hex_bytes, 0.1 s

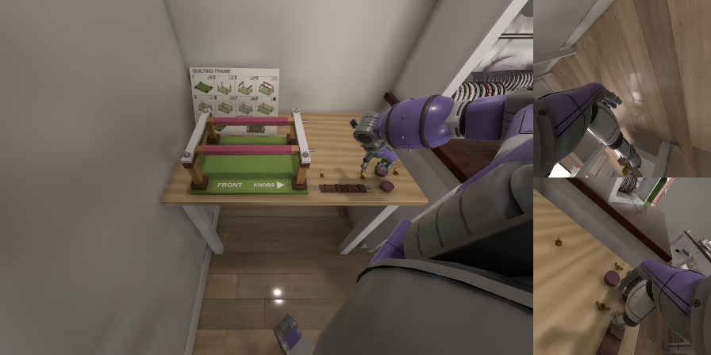R 397 492 461, 0 100 0, 100 0 10, 41, tips 15 19 124, 23 75 125, 6 75 125, -10 40 66. L -10 842 -447, 92 40 -7, 33 -64 69, 96, tips 15 12 123, 21 -106 124, 4 -106 125, -13 -107 122. Base. Head -40 50. Camera 1325, 0 76 65, 100 0 0

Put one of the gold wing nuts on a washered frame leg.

7FF80084580080080092A800800800800800800800800800800800800800800800800800800000800800800800800800800800800800800800800800800800800
